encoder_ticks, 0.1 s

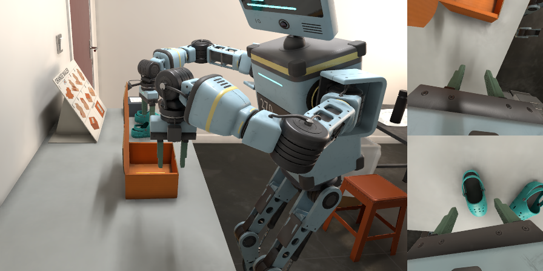R joints 114 61 -106 95 92 -79 22, 492 -388 96, 0 0 -100, 21 -98 0, 84. L joints 104 42 -74 92 87 -104 -47, 522 242 198, 0 1 -100, -99 12 0, 45. Torso joints 470. Base. Camera 689 964 594, -30 -87 -39, -95 29 8
3348,2744,838,3134,3095,1150,2293,84,3226,2521,1207,3100,3039,869,1514,45,470,0,0,2048

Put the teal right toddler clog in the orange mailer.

3308,2739,832,3122,3075,1185,2298,84,3226,2521,1207,3100,3039,869,1513,45,470,0,0,2048
